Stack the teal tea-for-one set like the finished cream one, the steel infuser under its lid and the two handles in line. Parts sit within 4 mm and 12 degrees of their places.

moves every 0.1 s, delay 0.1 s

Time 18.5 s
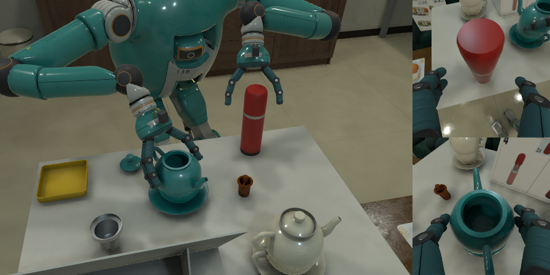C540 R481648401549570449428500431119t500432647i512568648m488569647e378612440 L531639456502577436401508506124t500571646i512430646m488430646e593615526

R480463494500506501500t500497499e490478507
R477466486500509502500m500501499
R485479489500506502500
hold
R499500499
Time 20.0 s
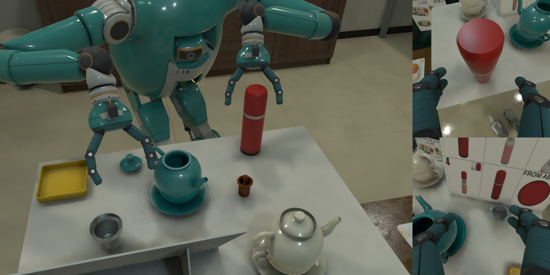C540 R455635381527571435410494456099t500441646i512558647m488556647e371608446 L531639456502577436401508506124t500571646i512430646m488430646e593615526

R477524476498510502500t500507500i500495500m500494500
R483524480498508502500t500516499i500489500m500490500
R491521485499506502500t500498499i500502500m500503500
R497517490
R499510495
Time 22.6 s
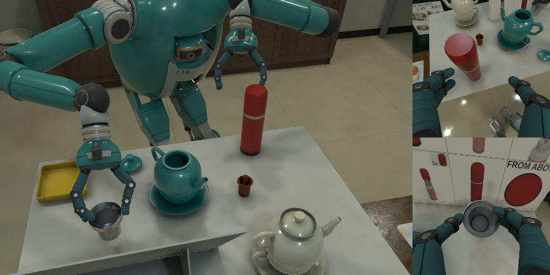C540 R448646367517570431406491468056t500461645i512527645m488539647e373611444 L519628462500576435401509510094t500558646i512447647m488446647e588608518

R523461524500496500500t500504500i500503501m500491499 L450479507497509498500t500493499i500512500m500512500e468467470
R527466528500496500500 L448485502497509498500t500492499i500512500m500512500e465467472
R531471530500496500500i500502500 L447494495497509499500t500491500i500511500m500511500e463475475
R532474531500497500500t500506499m500489499e517472488 L447501490497509499500t500490500i500505500m500505500e462486477
R531479532501497500500i500499500e520490484 L450509485497509499500t500490500i500504500m500505500e463501479
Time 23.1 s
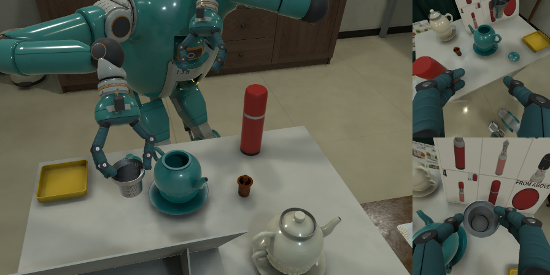C540 R461626381522570432408491461058t500460646i512530646m488540647e377597440 L492618464492572431404513525066t500548645i512464647m488464647e570590502

R532484531501496500500t500508499m500488499e525509480 L455514482497509499500t500489500e466509483
R532490529500496500500i500498499m500488498 L458521478497509499500t500498500i500503500m500503500e472511487
R531494527500496500500m500489498 L460526474496509499500t500499500i500501500m500501500e473515489
R524502521t500507499m500490499 L464530472496509499500t500498500i500501500m500501500e478519492
R515510514500498500500i500501500 L467534471496509499500t500491499i500506499m500506499
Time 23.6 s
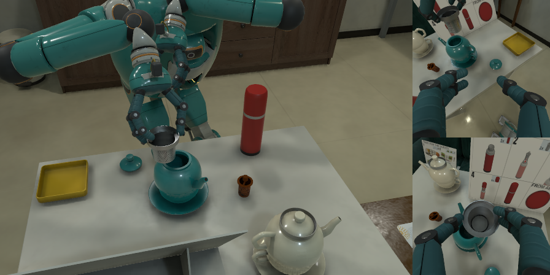C540 R478619397525570433411490456057t500460646i512529646m488539647e391600430 L468627454483569429409518539052t500538645i512469647m488469647e552593493

R507508507 L471536469496509499500t500495500i500500501m500499500
L474539469496509499500t500495499i500504499m500504499
Rt500506499 L478538471497509499500t500501500i500497500m500497500
L483536474497508499500i500498500
L489531479498506500500
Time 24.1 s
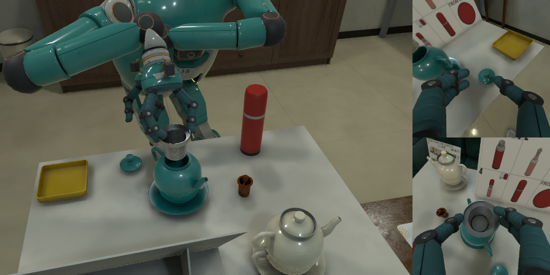C540 R482622401526570434412490454057t500460645i512529646m488539647e396603428 L452646438473565429417523551042t500531645i512471646m488471646e541604491

Rt500507499m500488498 L493525485499503500500
L496515491
R500500500i500499500
hold
Rm500489499
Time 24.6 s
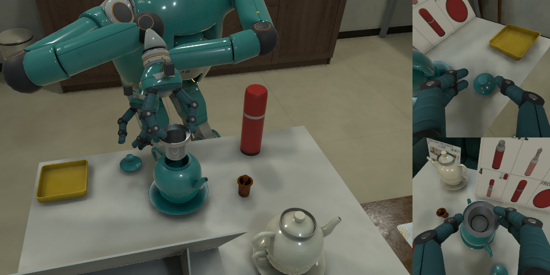C540 R482622401527570434412490454057t500460645i512529646m488539647e396603428 L448656431470564429420524555046t500532645i512469647m488469646e538610491

hold
R501505500m500490499
R501511501499500500500
R501517501i500501500
R500520501m500491499
R500521500
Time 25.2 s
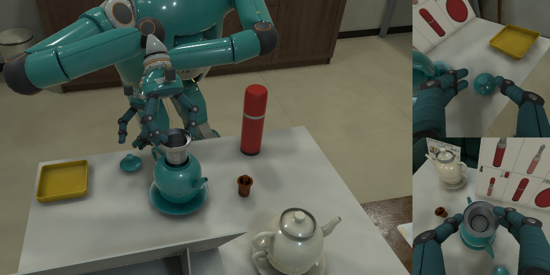C540 R482626401526570433412490454057t500460645i512529646m488539647e395605428 L448656431470564429420524555046t500532645i512469647m488469646e538610491

R500520500m500489499
R500518500
R500515500
R500512500
R500509500i500499500
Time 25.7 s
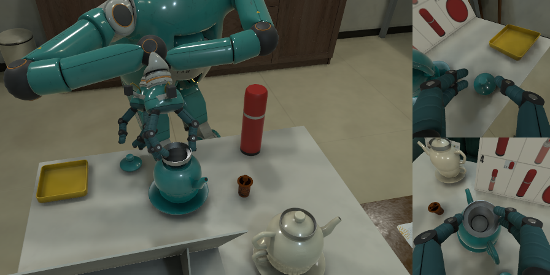C540 R482636401526570433412490454057t500460645i512529646m488539647e394609429 L448656431470564429420524555046t500532645i512469647m488469646e538610491

R500505500
hold
hold
R499500501t500504500m500493499 L499508497t500494501i500507500m500506501
Rt500501500m500499500 L497516494t500489501i500512500m500511501
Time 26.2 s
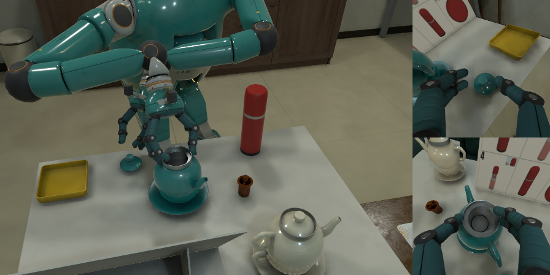C540 R482638401527570433412490454057t500460645i512529646m488539647e393610429 L448656431470564429420524555046t500532645i512469647m488469646e538610491

R499499500t500499500i500502500m500501500 L496518492t500489500i500512500m500511500
R500497501t500498500i500503500m500503500 L497516492501500500500t500487500i500512500m500513500
R499493503t500496500i500505500m500504500 L498513493t500498499i500501499m500502499
R498487506t500494500i500510500m500506500 L498510496t500495499i500504499m500504499
R496479510t500488500i500520501m500512500 L499505498t500495500i500505500m500505500
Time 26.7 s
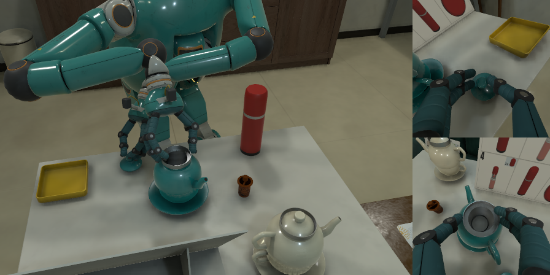C540 R482637402527570433412490454062t500457645i512531646m488542647e393609429 L446664427470565430420523556019t500518646i512483647m488482647e534615491

R495473513t500491500i500518501m500508500 Lt500496500i500504500m500504500
R495471513 Lt500501500i500504500m500504500
R496475511 Lt500498499i500500499m500502499
R498486506i500502500 Lt500494498i500503499m500504498
Lt500489496i500505498m500506497
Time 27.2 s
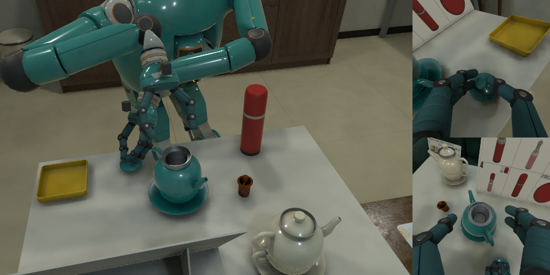C540 R479624408527569433412490454087t500447645i512551647m488551647e393603429 L446665427470564430420524556015t500517645i512487646m488484647e534615491

R500500500i500501500
Lt500492497m500509497
R499499499 L500499500i500502499
R496491494 L500492499t500494498m500511497
R491482487 L500482499
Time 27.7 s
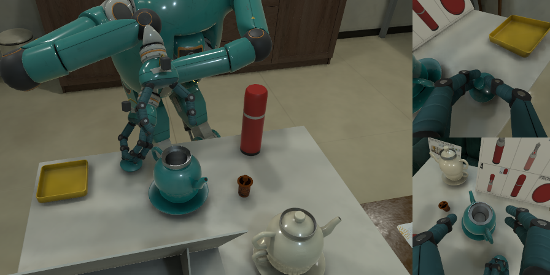C540 R479623408527570433412490454088t500447645i512551647m488551647e394602429 L446665427470564430420524556009t500513644i512491644m488482647e534615491

R486474481 L502470499500498500500
R483469476 L505460498500496499500
R482466474e483479514 L509454495500495499500
R482465474e489484511 L513453491500494500500
R482465474e491487509 L520456487500494500500
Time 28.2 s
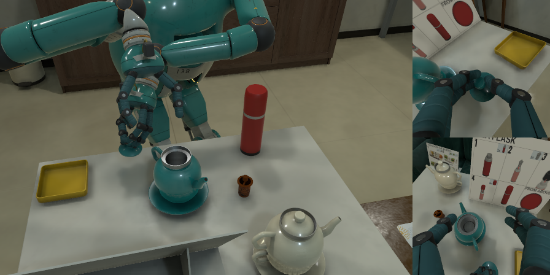C540 R472609398527570433412490454088t500447645i512552647m488551647e385591435 L448648426474565428418524552009t500514645i512492644m488483647e535605490

R482465475e495490506 L525459483500494499500
R484470477e497492504 L531466478500494499500
R486474480 L534472475500494499500
R489479484 L536478471500493499500
R492485489 L537484470499494499500
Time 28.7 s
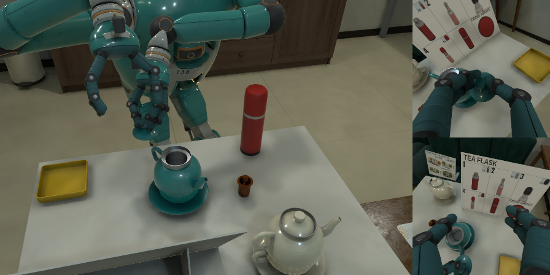C540 R463592385527570434412490454088t500447645i512552647m488551647e382586438 L463628416483565426413525542009t500514645i512492644m488483647e541594490

R496492494 L533491471499495500500
R499497498 L529497473500495500500
L520505480
L512510487
L506509494499499500500
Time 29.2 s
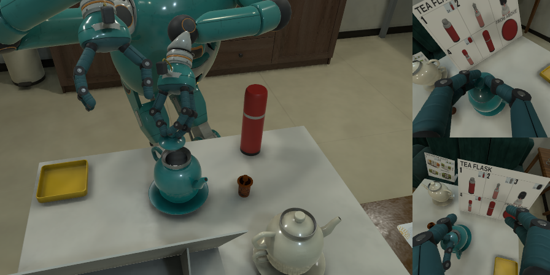C540 R461588382527570433412490454088t500447645i512552647m488551647e382584438 L479625401490565425410526534009t500514645i512492644m488483647e544592491

hold
hold
hold
L498503503501500498500
L497507505501500496500
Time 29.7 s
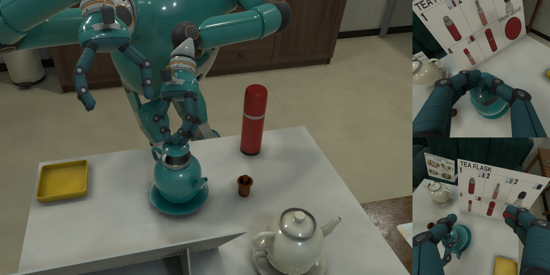C540 R461588382526570433412489454088t500447645i512552647m488551647e382584438 L481627400491564424409526533009t500514645i512492644m488483647e544593491

L497511504500500496500
L498514502500500497500i500501500m500511496
L500515500
L500513499
L500510500
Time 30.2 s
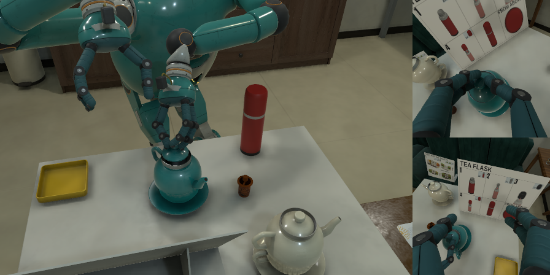C540 R461588382526570433412489454088t500447645i512552647m488551647e382584438 L480633401494565425411531533009t500514645i512492644m488483647e543595491

L500508501
hold
L501506500t500496499m500513495
hold
hold
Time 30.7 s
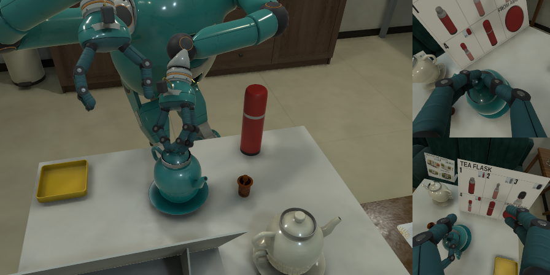C540 R461588382526570433412489454088t500447645i512552647m488551647e382584438 L480635401494565424411531533007t500512644i512493644m488482647e543596491

L500502501500500500500
L501499501499500500500
L501497499498500500500
L501496498497500500500
L501500499497500500500
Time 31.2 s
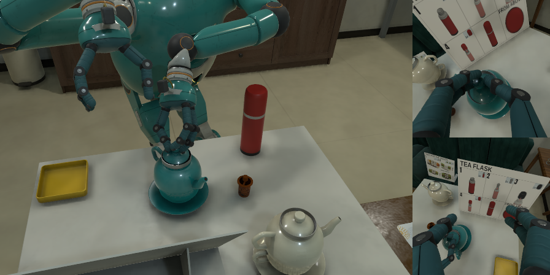C540 R461588382527570433412490454088t500447645i512552647m488551647e382584438 L480634401494563423411531533008t500513645i512493644m488482647e544596491

L501504499497500501500
L500506499497500501500
L500506500497500500500
L500504500498500500500
hold
